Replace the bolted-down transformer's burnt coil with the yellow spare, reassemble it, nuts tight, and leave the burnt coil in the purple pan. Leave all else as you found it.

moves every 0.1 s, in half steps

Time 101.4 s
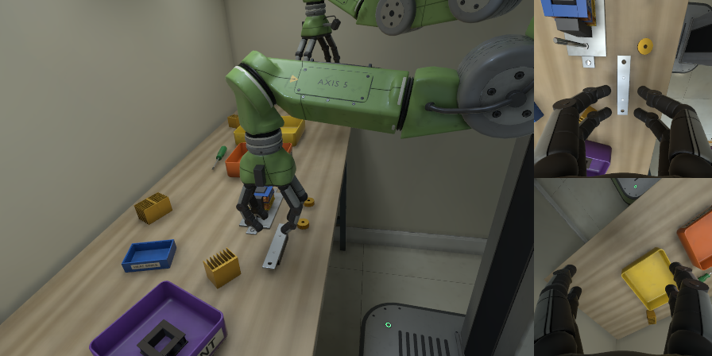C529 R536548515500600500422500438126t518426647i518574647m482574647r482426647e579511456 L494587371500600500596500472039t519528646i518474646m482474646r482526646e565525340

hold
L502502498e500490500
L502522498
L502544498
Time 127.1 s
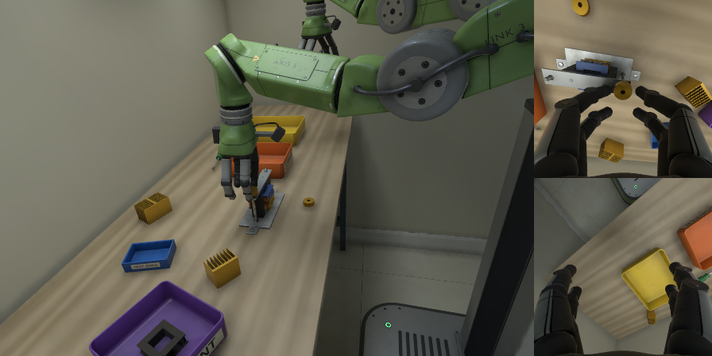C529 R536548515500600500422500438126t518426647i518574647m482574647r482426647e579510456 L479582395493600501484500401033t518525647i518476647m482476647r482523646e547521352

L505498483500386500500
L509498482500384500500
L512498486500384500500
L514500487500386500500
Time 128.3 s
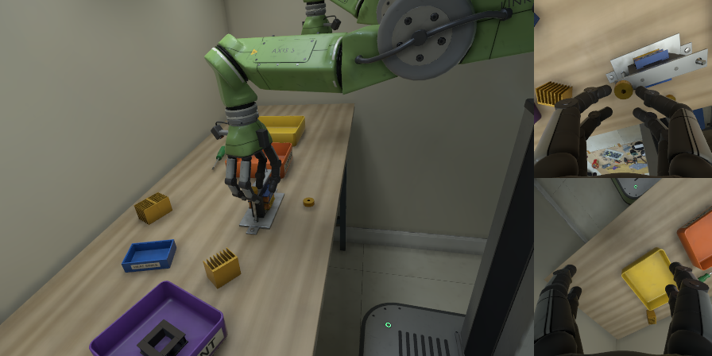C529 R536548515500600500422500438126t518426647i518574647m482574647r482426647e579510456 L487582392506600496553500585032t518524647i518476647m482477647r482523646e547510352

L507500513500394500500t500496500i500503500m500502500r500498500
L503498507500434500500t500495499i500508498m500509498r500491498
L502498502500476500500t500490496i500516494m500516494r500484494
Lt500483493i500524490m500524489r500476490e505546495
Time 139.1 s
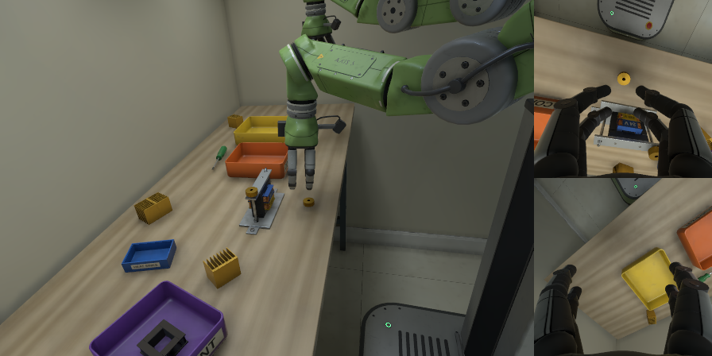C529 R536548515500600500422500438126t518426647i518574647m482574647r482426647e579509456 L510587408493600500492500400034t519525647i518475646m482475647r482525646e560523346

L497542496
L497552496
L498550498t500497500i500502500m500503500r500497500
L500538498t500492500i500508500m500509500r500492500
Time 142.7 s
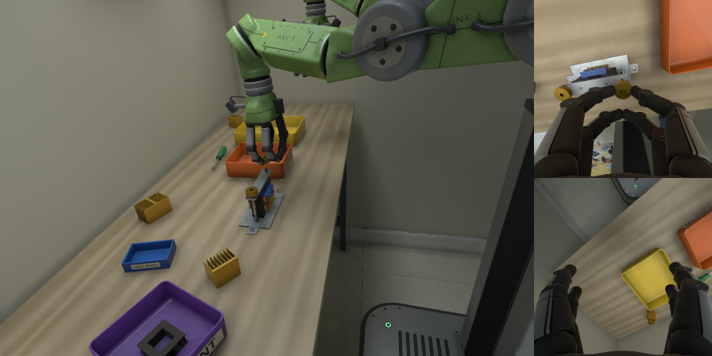C529 R536548515500600500422500438126t518426647i518574647m482574647r482426647e580509456 L495576418506600497548500588018t519517646i518482646m482494642r482506642e543512363

L502518498500494500500
L502518498500496500500
L502514498
L502510500
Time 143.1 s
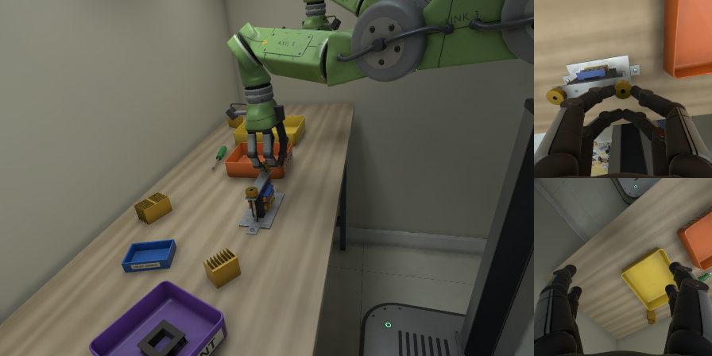C529 R536548515500600500422500438126t518426647i518574647m482574647r482426647e580509456 L495580418507600497545500589018t519517646i518482646m482494642r482506642e543512363

L502510498
L502506498
hold
hold
hold
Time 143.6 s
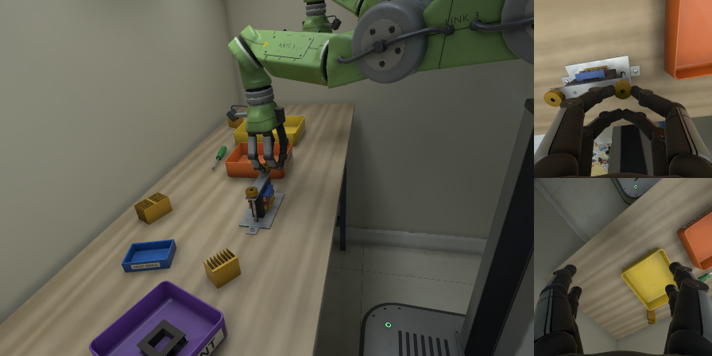C529 R536548515500600500422500438126t518426647i518574647m482574647r482426647e580509456 L495581418506600497545500589018t519516646i518482646m482494642r482506642e543513363

L498502490500546500500
L493502485500594500500
L489502486500612500500
L486502488500614500500
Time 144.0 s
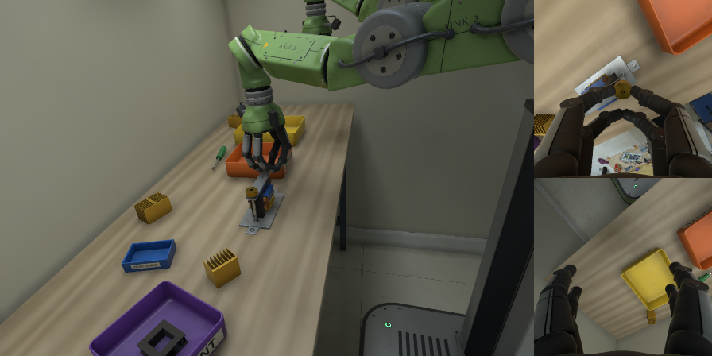C529 R536548515500600500422500438126t518426647i518574647m482574647r482426647e580509456 L493581416503600494586500552018t519516646i518482646m482494642r482506642e543515363

L484502491500614500500
L485502495498614500500
L484502499498614500500
L484502503500614500500
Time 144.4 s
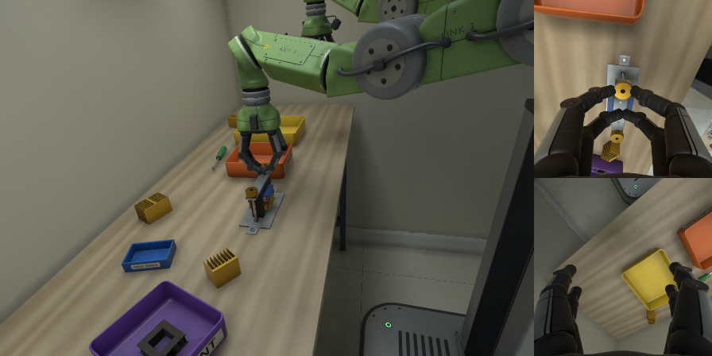C529 R536548515500600500422500438126t518426647i518574647m482574647r482426647e579509456 L490581415499600493598500480018t519516646i518482646m482494642r482506642e543519363

L485502507500612500500
L487502508500612502500
L490502512500614502500
L494502513498614500500
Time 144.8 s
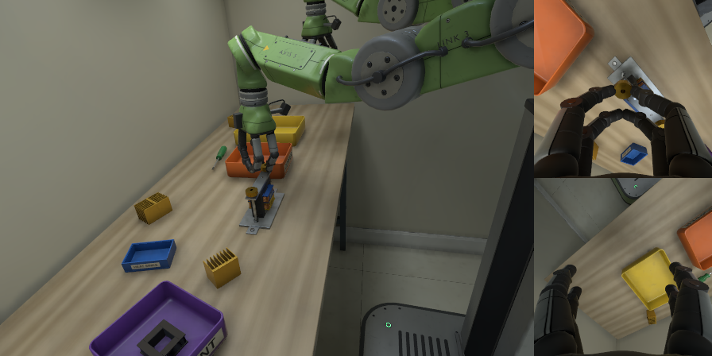C529 R536548515500600500422500438126t518426647i518574647m482574647r482426647e580509456 L486581418493600498540500408018t519517646i518483646m482494642r482506642e543522363

L497502515498614500500
L501502516500614500500
L505502515500614500500
L509502515500614502500
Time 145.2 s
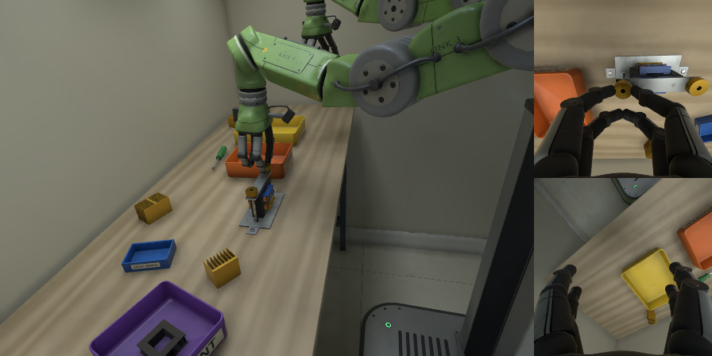C529 R536548515500600500422500438126t518426647i518574647m482574647r482426647e579509456 L486581422494600502457500410018t519517646i518483646m482494642r482506642e542525364

L512502512502614502500
L514502510502614500500
L518502507500614500500
L519502503500614500500
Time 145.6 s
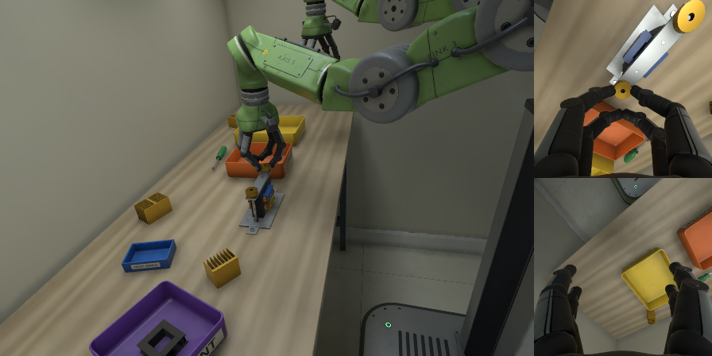C529 R536548515500600500422500438126t518426647i518574647m482574647r482426647e579509456 L489581424498600507404500473018t519517646i518483646m482494642r482506642e542527364

L518502501500614500500
L520502496500614500500
L519502492500614500500
L516502489500612500500t500488495i500518493m500509496r500492496
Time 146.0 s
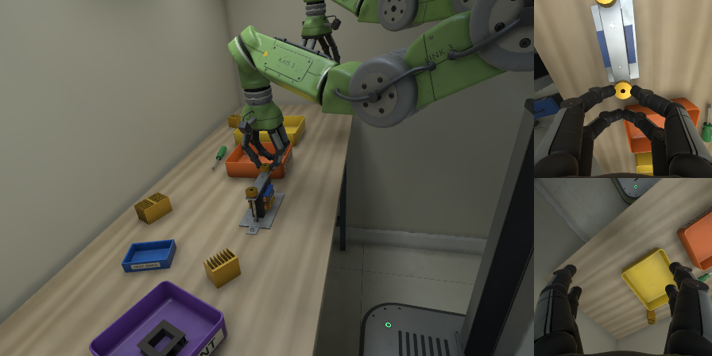C529 R536548515500600500422500438126t518426647i518574647m482574647r482426647e579509456 L493581424504600505417500555018t519516646i518482646m482494642r482506642e542529364

L514502485502614500500t500496499i500506498m500503499r500497499
L511502484502606498500t500501500i500499500m500499500r500501500
L506502489500566498500m500499500r500501500
L503502495500516500500t500502500i500499500m500498500r500502500
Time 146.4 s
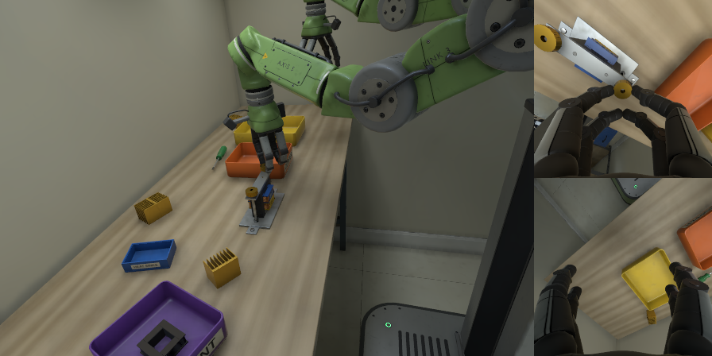C529 R536548515500600500422500438126t518426647i518574647m482574647r482426647e580509456 L495581421507600502471500596022t519518646i518480646m482493643r482507643e542530364

L499500504500456500500t500502500i500498500m500498500r500502500
L494498509500410500500t500506500i500495500m500492501r500508501
L490498510500390500500i500494500m500488503r500512503
L485496509500386500500t499503500i500496500m500488503r500512503
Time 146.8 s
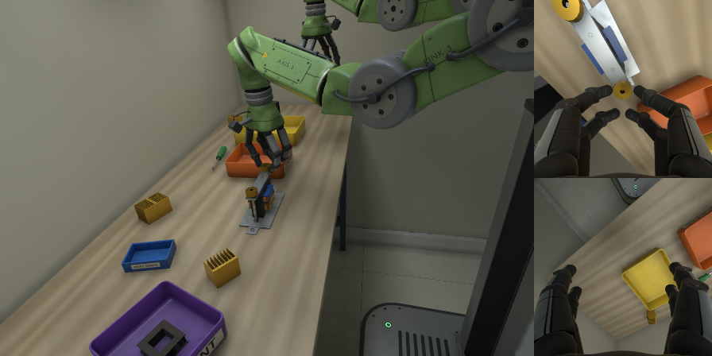C529 R536548515500600500422500438126t518426647i518574647m482574647r482426647e580508456 L493582424505600505425500567031t519523646i518476646m482486644r482514644e542528364

L483498505500384500500i500499500m500491502r500509502
L482500501500384500500i500501500m500495501r500506501
L484500499500386502500m500497501r500504501
L485498495500386502500m500498501
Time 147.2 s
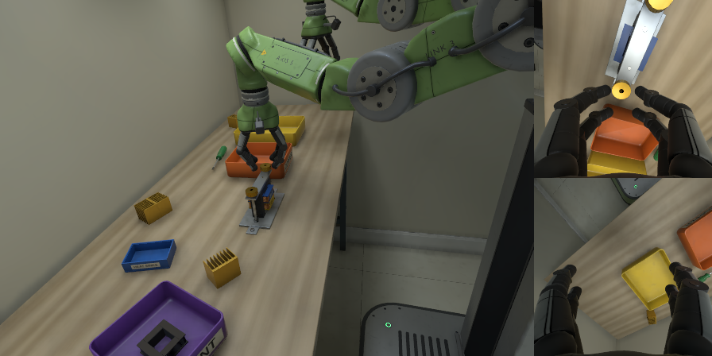C529 R536548515500600500422500438126t518426647i518574647m482574647r482426647e580509456 L489582425499600506401500485032t518524647i518475647m482478646r482523646e542526364

L486498490502386500500
L487498486502386500500
L489498484500384500500
L492498481500384500500
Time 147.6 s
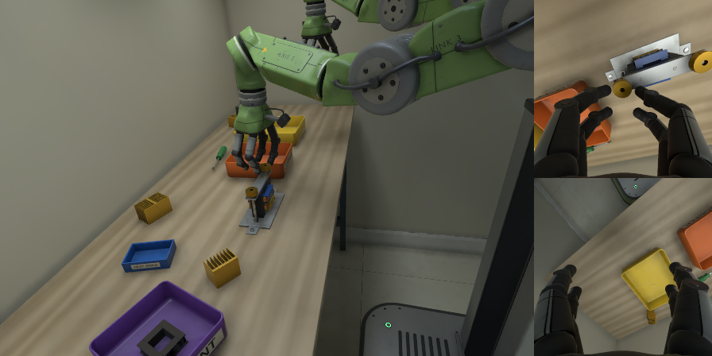C529 R536548515500600500422500438126t518426647i518574647m482574647r482426647e580508456 L486581422494600504448500414032t518524647i518476646m482477647r482524646e542523364

L496498480500386500500
L500498480500386500500
L505500481500386500500
L509500482500386500500
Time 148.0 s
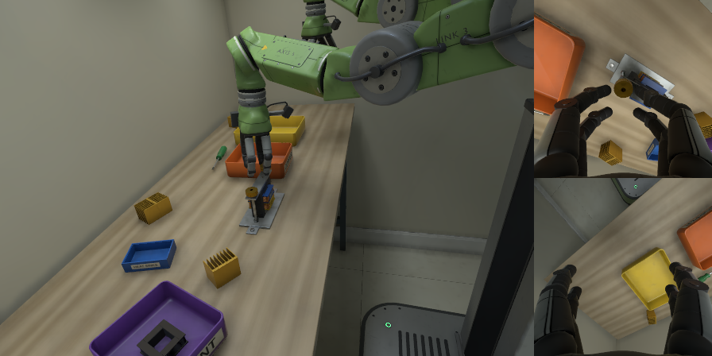C529 R536548515500600500422500438126t518426647i518574647m482574647r482426647e580509456 L485581419493600498522500402032t518524647i518476646m482477647r482524646e542520363

L513498483500384500500
L515498485500384500500
L516498489500386500500
L519498492500386500500
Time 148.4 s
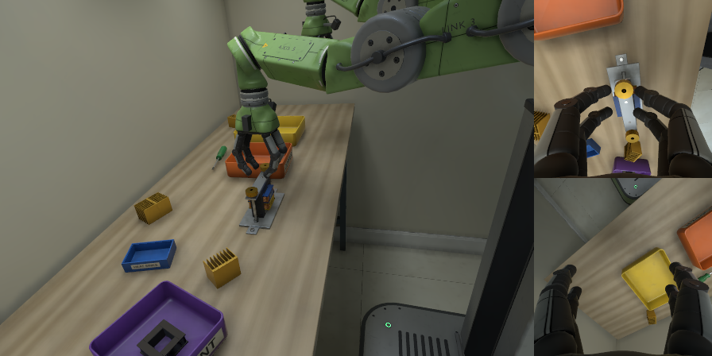C529 R536548515500600500422500438126t518426647i518574647m482574647r482426647e580509456 L488581416497600494589500454032t518524647i518476646m482477647r482524646e543515363

L520500496500384500500
L518502501500384500500
L517502503500386500500
L518500507500386500500t500497500i500503500m500503500r500498500
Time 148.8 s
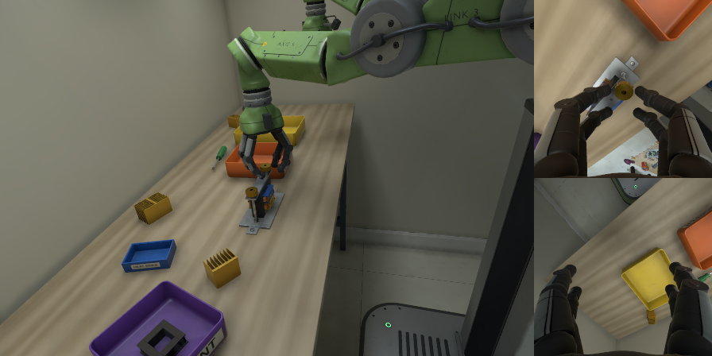C529 R536548515500600500422500438126t518426647i518574647m482574647r482426647e580509456 L492582416504600493587500548032t518524647i518476646m482477647r482524646e543510364

L514500512500384500500t500492500i500508500m500508500r500492500
L510500512502392500500t500497500i500503500m500502500r500498500
L505498507502434500500t500495499i500508498m500509498r500492498
L502498500500478500500t500489496i500516494m500516494r500484494
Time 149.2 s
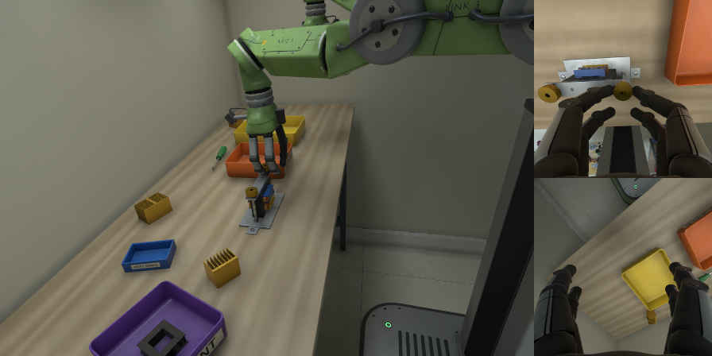C529 R536548515500600500422500438126t518426647i518574647m482574647r482426647e580509456 L495582419507600498533500594023t518519646i518480646m482482646r482519646e542507364

L502498498t500482493i500525489m500525489r500475490
Lr500480492
L501498496500508500500t500483493i500525490
L498498490500548500500m500512495
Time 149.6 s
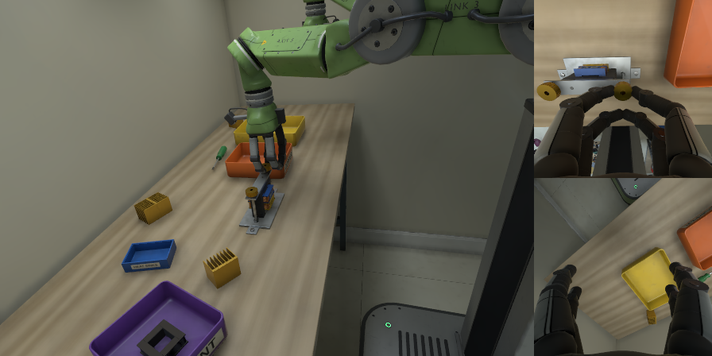C529 R536548515500600500422500438126t518426647i518574647m482574647r482426647e580509456 L495582418507600497534500594018t518517646i518482646m482495642r482506642e542507364

L493498487500590502500
L491498485500610502500
L488498488500614500500
L484498491500614500500
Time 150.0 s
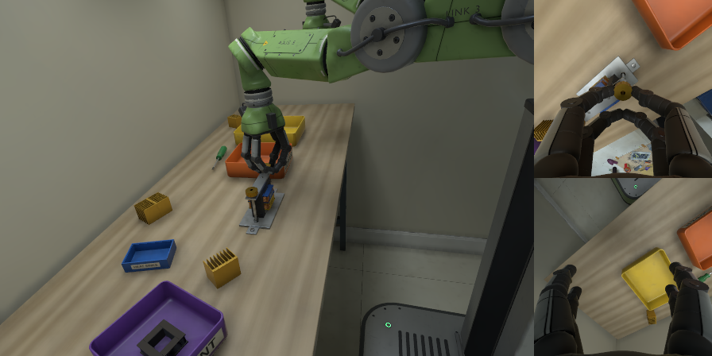C529 R536548515500600500422500438126t518426647i518574647m482574647r482426647e580509456 L492582416503600493590500544018t518517646i518483646m482495642r482506642e543510364

L485498495500614500500
L486498499500614500500
L484498503500612500500
L487498505500612500500
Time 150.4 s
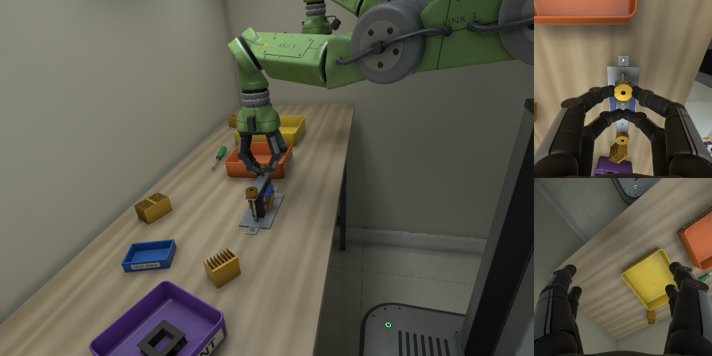C529 R536548515500600500422500438126t518426647i518574647m482574647r482426647e580509456 L489582416497600493592500461018t518517646i518483646m482495642r482506642e543513364

L487498508502614500500
L490500512502614500500
L494498513500614502500
L497498515500614502500
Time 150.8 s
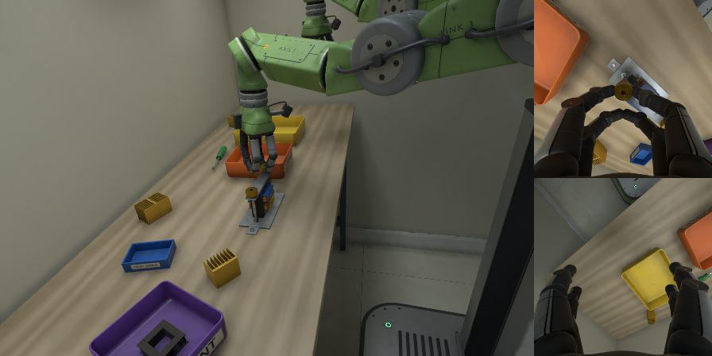C529 R536548515500600500422500438126t518426647i518574647m482574647r482426647e580509456 L486582419493600498530500405018t518517646i518483646m482495642r482506642e543517363

L501500514500614500500
L505498515500614500500
L508498513500614500500
L510498512500614500500
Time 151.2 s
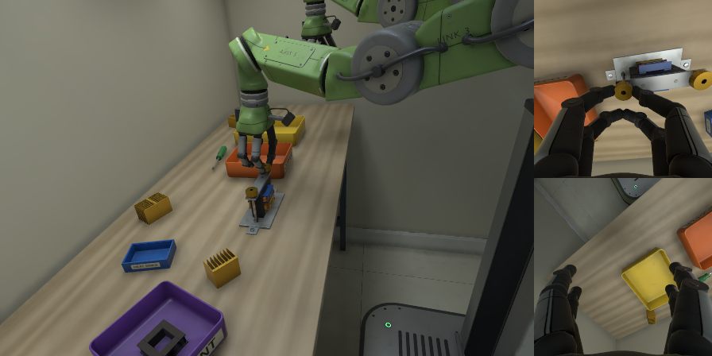C529 R536548515500600500422500438126t518426647i518574647m482574647r482426647e580509456 L487582422494600504446500416018t518517646i518483646m482495642r482506642e543520363

L514498510500614500500
L516498507500614500500
L517500503500614500500
L518498499500612500500
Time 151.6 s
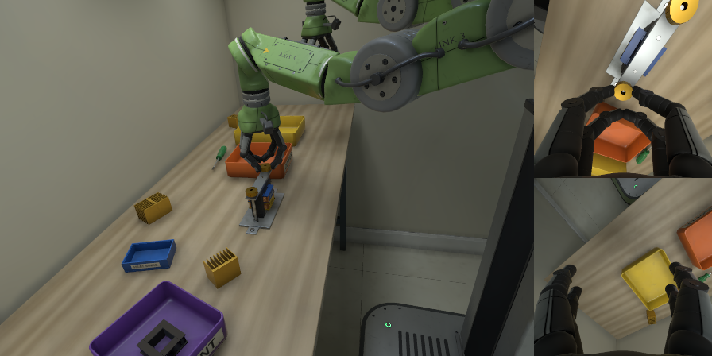C529 R536548515500600500422500438126t518426647i518574647m482574647r482426647e580509456 L490582424499600507401500486018t518517646i518483646m482495642r482506642e543523363

L518498497500612500500
L517500493500614500500
L516498489500614500500t500486495i500519493m500509496r500491496
L514498487500614500500t500495499i500507498m500503499r500497499
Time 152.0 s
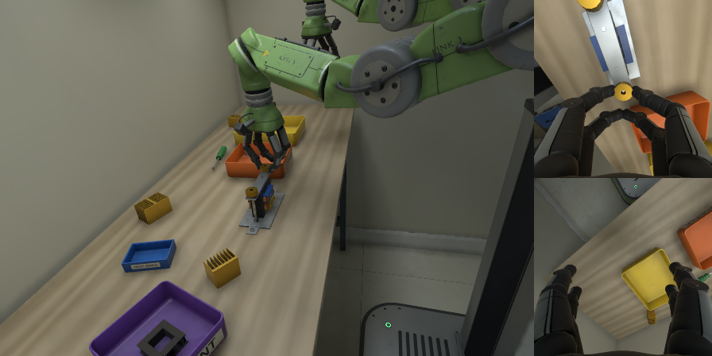C529 R536548515500600500422500438126t518426647i518574647m482574647r482426647e580509456 L493582424504600505418500558018t518517646i518483646m482495642r482506642e543525363

L510500486500606500500t500501500i500499500m500499500r500501500
L506500489500564500500m500499500r500501500
L503500495500514500500t500502500i500499500m500498500r500502500
L499498504500456500500t500502500i500498500m500498500r500502500
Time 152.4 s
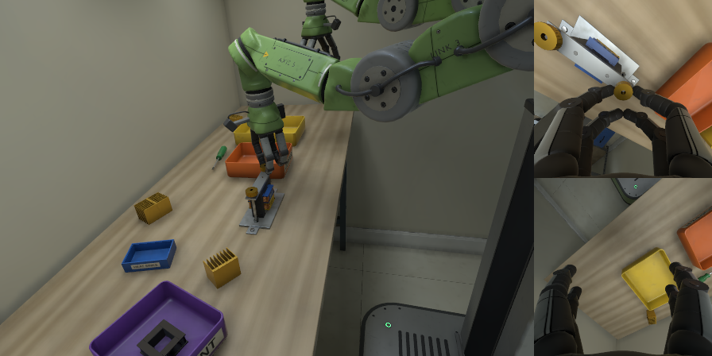C529 R536548515500600500422500438126t518426647i518574647m482574647r482426647e580509456 L495582421506600502466500594022t518519647i518481647m482493643r482508643e543526363

L494496509500408500500t500506500i500495500m500492501r500508501
L490496510500388500500i500494499m500488502r500511502
L487496507502384500500t500503500i500496500m500487503r500512503
L486498503502384500500i500499500r500509503
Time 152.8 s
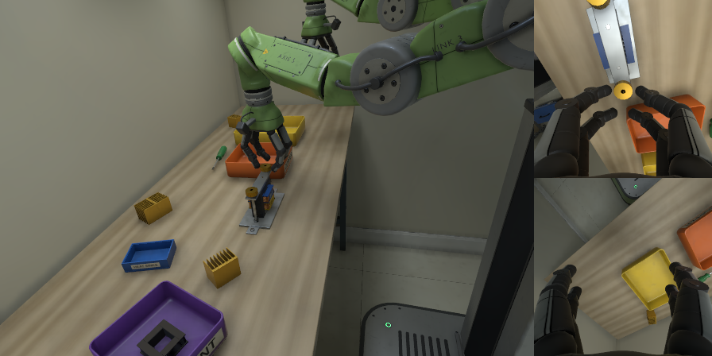C529 R536548515500600500422500438126t518426647i518574647m482574647r482426647e580509456 L492582424503600506409500542033t518525647i518475647m482483645r482518645e543523363

L486498501500386500500m500494502
L486498499500386500500r500503501
L485498495500386500500
L486500490500386500500m500499500
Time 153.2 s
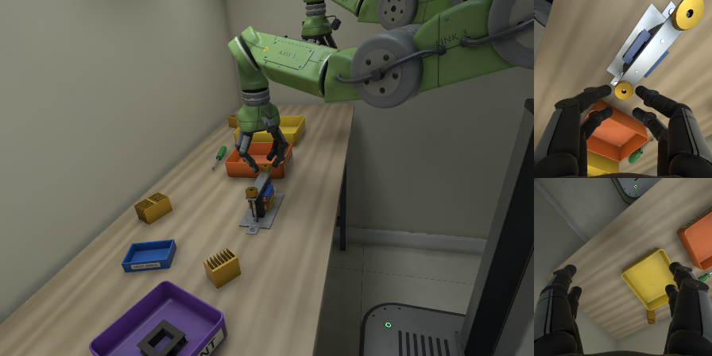C529 R536548515500600500422500438126t518426647i518574647m482574647r482426647e580509456 L489582424497600506409500458033t518525647i518476647m482477647r482523647e543521363

L487498486500384500500m500499500r500501500
L491498483500384500500
L495498483500386500500
L499498482500386502500
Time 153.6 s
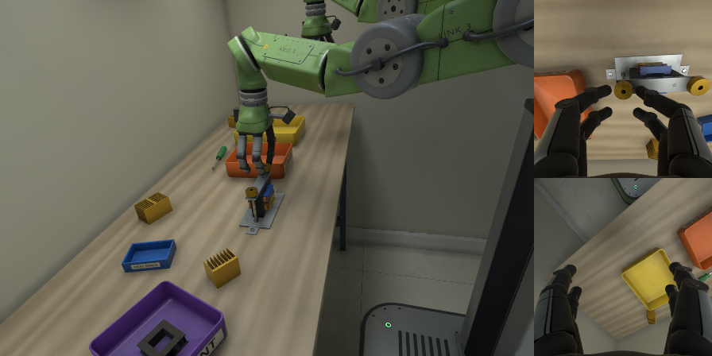C529 R536548515500600500422500438126t518426647i518574647m482574647r482426647e580509456 L486581421494600502475500403033t518524647i518476647m482476647r482524647e543518363

L501498482500386502500
L505500481500384500500
L509500482500384500500
L511498484500386500500
